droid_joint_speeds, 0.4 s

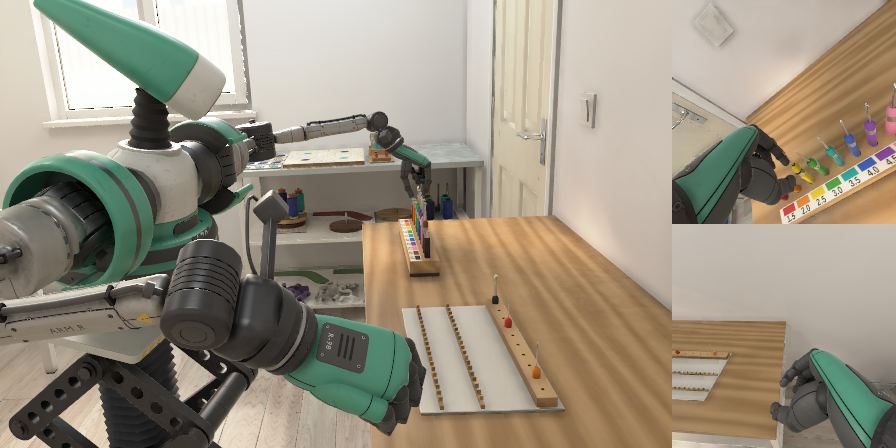R joints -32 87 51 98 118 -57 13, 512 -387 210, 1 60 -80, 100 -3 -1, 13, tips 15 27 124, 15 67 126, 6 44 74, -10 41 66, -21 39 60. L joints 101 99 -87 71 100 -59 -18, 426 700 142, 0 0 -100, -98 -21 0, 6, tips 15 -32 124, 16 -62 125, 6 -44 74, -10 -40 66, -21 -39 59. Torso joints 201. Base. Camera 603 -880 522, -24 93 -28, 97 24 -5

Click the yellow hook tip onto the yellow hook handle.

[0.00, 0.00, 0.00, 0.00, 0.00, 0.00, 0.00, 0.86, 0.000, 0.000, 0.000, 0.000, 0.000, 0.000, 0.000, 0.000, 0.000, 0.000, 0.000, 0.000, 0.000, 0.000, 0.000, -0.01, -0.02, 0.01, 0.04, -0.03, 0.01, 0.07, 0.94, 0.002, -0.003, 0.000, 0.000, 0.000, 0.000, 0.000, 0.000, 0.000, 0.000, 0.000, 0.000, 0.000, 0.000, 0.000, 0.000, 0.000, 0.000, 0.000]
